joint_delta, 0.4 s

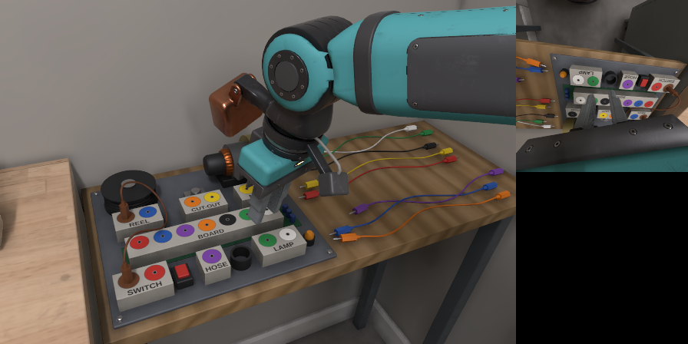R joints -37 -13 118 0 62 3, 465 304 105, 18 14 -97, -56 83 1, 24. Camera 52 408 461, 80 -18 -57, -18 -98 5

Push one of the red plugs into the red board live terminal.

R610579426526688685500
